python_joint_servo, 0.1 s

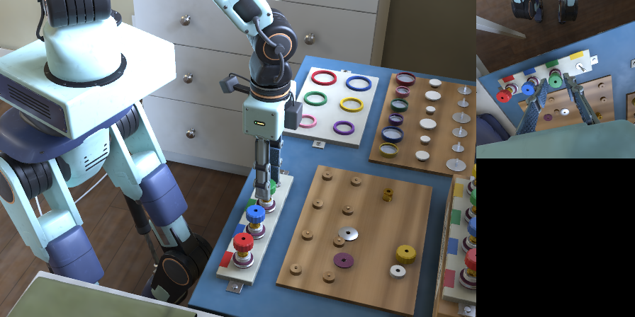R joints 31 35 48 128 -47 36 -146, 400 68 81, 1 0 -100, -30 95 0, 39. Torso joints 373. Base. Camera 949 -699 873, -49 61 -62, 78 63 0
arm.servo_j([0.543, 0.617, 0.843, 2.230, -0.821, 0.630, -2.543])
arm.gripper.move(0.039)
torso.move(0.373)
base.move(0.000, 0.000, 0.000)

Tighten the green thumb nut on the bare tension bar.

arm.servo_j([0.546, 0.616, 0.844, 2.232, -0.822, 0.628, -2.551])
arm.gripper.move(0.021)
